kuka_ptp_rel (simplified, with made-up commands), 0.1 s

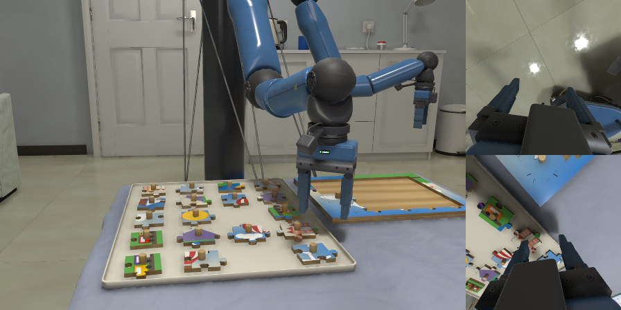R joints 43 29 75 0 -104 -141, 465 -569 57, 0 1 -100, 99 16 0, 62. L joints 28 17 97 0 -113 -28, 473 428 72, 0 0 -100, 0 -100 0, 94. Torso joints 327. Base. Camera 698 -1242 322, -52 82 -24, 85 53 0

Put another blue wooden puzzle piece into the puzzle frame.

R: PTP_REL {A1 1.44, A2 3.97, A3 -7.51, A4 0.02, A5 3.64, A6 -2.85}
